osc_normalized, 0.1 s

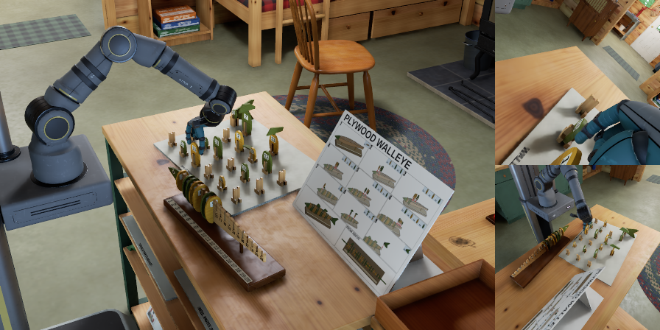R 457 15 77, -12 -2 -99, -15 99 0, 39, tips 12 4 105, 13 74 105, 5 37 62. Base. Camera -118 -1549 1059, 36 76 -53, 90 -43 0

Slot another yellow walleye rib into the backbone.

[-0.001, 0.003, -0.014, 0.000, 0.000, 0.000, 0.04, 0.000, 0.000, 0.000, 0.000, 0.000, 0.000, 0.000, 0.000, 0.000, 0.000, 0.000, 0.000]
